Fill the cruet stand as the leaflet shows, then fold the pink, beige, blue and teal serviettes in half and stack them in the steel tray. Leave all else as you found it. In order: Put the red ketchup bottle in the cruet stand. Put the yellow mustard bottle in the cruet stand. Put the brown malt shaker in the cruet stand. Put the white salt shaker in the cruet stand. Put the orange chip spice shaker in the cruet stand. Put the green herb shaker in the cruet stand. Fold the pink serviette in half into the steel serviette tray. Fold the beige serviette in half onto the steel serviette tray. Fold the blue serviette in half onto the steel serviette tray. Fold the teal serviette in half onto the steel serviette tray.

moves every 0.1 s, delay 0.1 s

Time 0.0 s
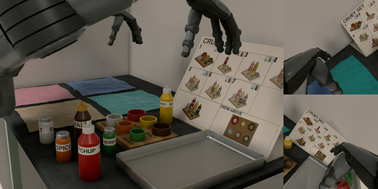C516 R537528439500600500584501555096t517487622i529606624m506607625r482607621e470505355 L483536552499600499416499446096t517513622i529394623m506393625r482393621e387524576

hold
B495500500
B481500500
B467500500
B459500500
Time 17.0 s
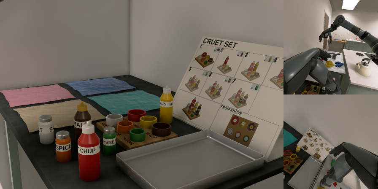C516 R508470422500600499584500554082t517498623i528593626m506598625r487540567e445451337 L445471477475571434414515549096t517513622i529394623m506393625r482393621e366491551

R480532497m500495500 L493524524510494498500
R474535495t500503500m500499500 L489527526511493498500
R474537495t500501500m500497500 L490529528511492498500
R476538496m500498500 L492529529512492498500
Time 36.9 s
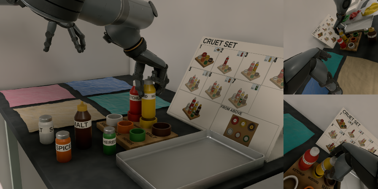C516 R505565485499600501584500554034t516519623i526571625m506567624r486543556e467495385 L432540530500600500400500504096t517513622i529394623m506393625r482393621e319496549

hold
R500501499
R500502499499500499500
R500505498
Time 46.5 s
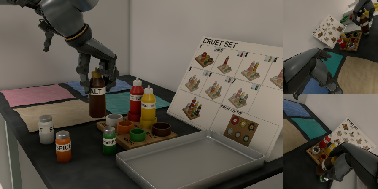C516 R475554456500600499574501567038t517518623i526573625m506571624r486543556e460480354 L432540530501600500400501504096t517513622i529394623m506393625r482393621e319496549

R538500503500509500500e503508507
R538500503500508500500e505505510
R537501506500507499500e506506513
R536501510500506499500
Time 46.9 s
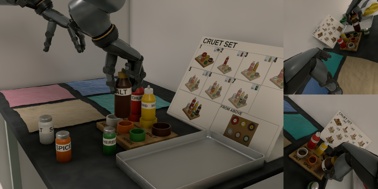C516 R492554458499600500582501557038t517518623i526573625m506571624r486543556e462483359 L432540530501600500400501504096t517513622i529394623m506393625r482393621e319496549

R534502515
R532503518
R531504519
R529506518
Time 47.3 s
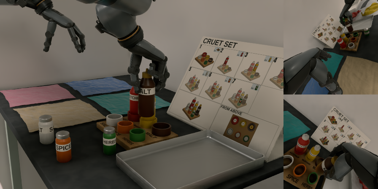C516 R506556465499600499584501554038t517518623i526573625m506571624r486543556e466487368 L432540530501600500400501504096t517513622i529394623m506393625r482393621e319496549

R520511512
R509516506
R502515501
R500510500
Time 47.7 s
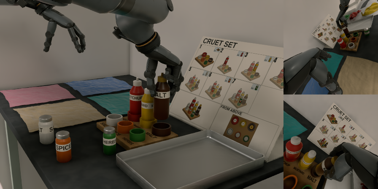C516 R514562470499600499584501554038t517518623i526573625m506571624r486543556e467490374 L432540530500600500400500504096t517513622i529394623m506393625r482393621e319496549

R500504500
R500501500
hold
hold
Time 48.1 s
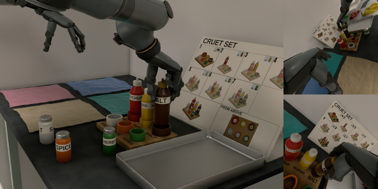C516 R514564470500600499584500554038t517518623i526573625m506571624r486543556e467491374 L432540530501600500400501504096t517513622i529394623m506393625r482393621e319496549

R499501500
R499504500501500500500
R499507500
R500508500
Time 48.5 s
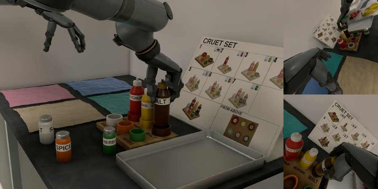C516 R514565470500600500584500554038t517518623i526573625m506571624r486543556e466492374 L432540530501600500400501504096t517513622i529394623m506393625r482393621e319496549

R500509501
R500509500
R500508499
R499506500
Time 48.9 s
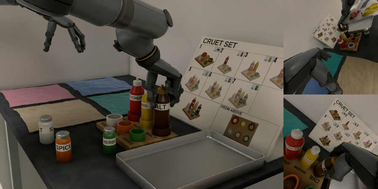C516 R514570470500600500584500554038t517518623i526573625m506571624r486543556e466493376 L432540530501600500400500504096t517513622i529394623m506393625r482393621e319496549

R499504500
R500502500
R500501500
hold
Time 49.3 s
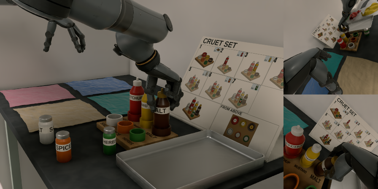C516 R514571470500600500584500554038t517518623i526573625m506571624r486543556e466494376 L432540530501600500400501504096t517513622i529394623m506393625r482393621e319496549

hold
hold
Rt500507499i500497499m500497499
Rt499500500i500499500m500499500
Rt500499500i500501500m500501500
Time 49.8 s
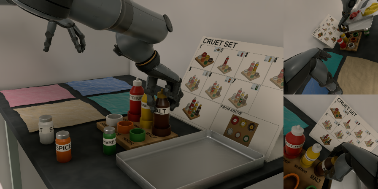C516 R514571470500600500584500554039t517517624i526574625m506572625r486543556e466494376 L432540530501600500400500504096t517513622i529394623m506393625r482393621e319496549

Rt500499500i500502500m500502500
Rt501499500i500503500m500502500
Rt500498500i500503500m500503500
Rt500492500i501508500m500510500r500499504
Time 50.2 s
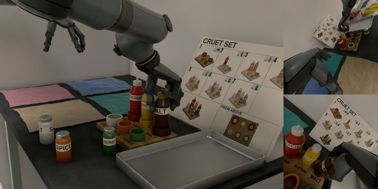C516 R514571470500600500584500554044t517515624i526576625m506574625r486543556e466494376 L432540530501600500400501504096t517513622i529394623m506393625r482393621e319496549

Rt500491500i501509500m500511500r500499505
Rt500494500r500500506
Rr500499506
Rr500499505
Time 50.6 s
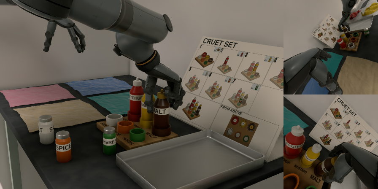C516 R514571470500600500584500554061t517507624i527585625m506585625r487541564e466494376 L432540530501600500400501504096t517513622i529394623m506393625r482393621e319496549

hold
hold
Rr500500501
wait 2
R500493500
R500486500
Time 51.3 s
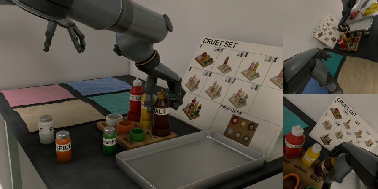C516 R514571470500600500584500554062t517507624i527585625m506585625r487541566e466493376 L432540530501600500400501504096t517513622i529394623m506393625r482393621e319496549

R500477500
R499470500
R499462500e503487493
R497459499
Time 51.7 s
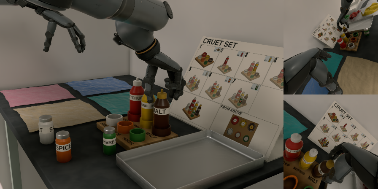C516 R514560470500600500584500554062t517507624i527585625m506585625r487541566e467488373 L432540530501600500400500504096t517513622i529394623m506393625r482393621e319496549

R489467498500502501500
R479477497500504500500
R467489495499505500500
R459498493499506500500
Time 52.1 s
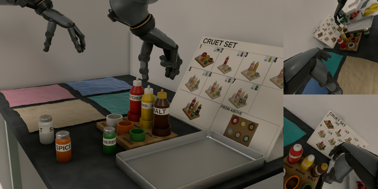C516 R507547469500600501586500550062t517507624i527585625m506585625r487541566e467484368 L432540530500600500400500504096t517513622i529394623m506393625r482393621e319496549

R455503493500507500500
R455504493500507500500
R455505493499507501500 L500500500
R455506495499508501500
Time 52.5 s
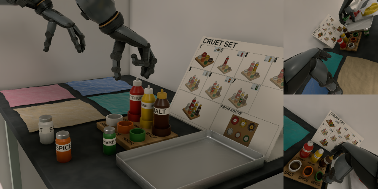C516 R488548465500600500591499541062t517507624i527585625m506585625r487541566e465486366 L432540530501600500400500504096t517513622i529394623m506393625r482393621e319496549

R456509497500509500500e495519505
R456511498500509500500
R455512498499508500500
R456511498499509500500e499517517
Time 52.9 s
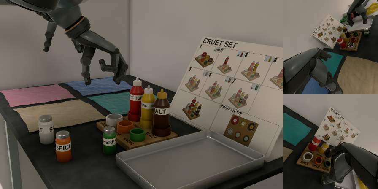C516 R466552464500600500596500527062t517507624i527585625m506585625r487541567e463494369 L432540530501600500400500504096t517513622i529394623m506393625r482393621e319496549

R456511498500509501500e504509523
R456511498500509500500e508503530
R456512498499509500500e509502536
R457513499499509500500e507504539
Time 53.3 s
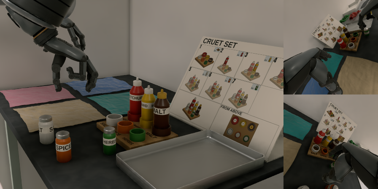C516 R447557462500600501599500514062t517507624i527585625m506585625r487541567e466497381 L432540530501600500400500504096t517513622i529394623m506393625r482393621e319496549

R463517499500508500500e503506537
R471522499500506500500e500505532
R483530499e500502525
R494536499499501501500e501499520
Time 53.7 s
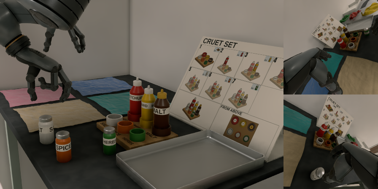C516 R434565462501600501600499505062t517507624i527585625m506585625r487541566e466499395 L432540530501600500400501504096t517513622i529394623m506393625r482393621e319496549

R499534499e501498516
R500527500e500498513
R500519500e500498510
R500512500e500499507
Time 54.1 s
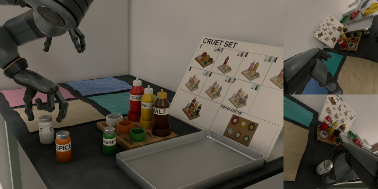C516 R433579462500600500600500504062t517507624i527585625m506585625r487541567e466498402 L432540530500600500400500504096t517513622i529394623m506393625r482393621e319496549

R500505500e501499504
hold
hold
R500500500
